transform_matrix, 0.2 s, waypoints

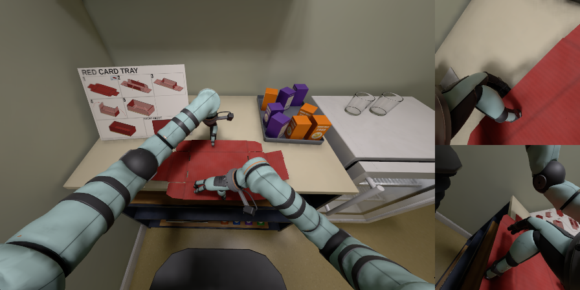R 341 30 19, 3 20 -98, 17 96 20, 81, tips 13 -10 103, 18 89 104, 3 90 105. L 571 27 29, -49 0 -87, -87 0 49, 39, tips 12 -13 104, 18 -65 105, 3 -65 105. Base. Head 1 42. Camera 148 1 504, 65 1 -76, 2 -100 0
right matrix: -0.985 0.172 0.032 0.341 0.175 0.964 0.201 0.030 0.004 0.203 -0.979 0.019; gripper: 0.081; thumb: 0.013 -0.010 0.103; index: 0.018 0.089 0.104; middle: 0.003 0.090 0.105
left matrix: 0.003 -0.869 -0.495 0.571 -1.000 -0.004 0.000 0.027 -0.002 0.495 -0.869 0.029; gripper: 0.039; thumb: 0.012 -0.013 0.104; index: 0.018 -0.065 0.105; middle: 0.003 -0.065 0.105
base: 0.000 0.000 0.000
head: 0.016 0.727

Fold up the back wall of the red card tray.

right matrix: -0.985 0.172 0.033 0.341 0.175 0.964 0.202 0.030 0.003 0.205 -0.979 0.019; thumb: 0.012 -0.010 0.103
left matrix: 0.004 -0.867 -0.498 0.558 -1.000 -0.004 -0.001 0.027 -0.002 0.498 -0.867 0.029
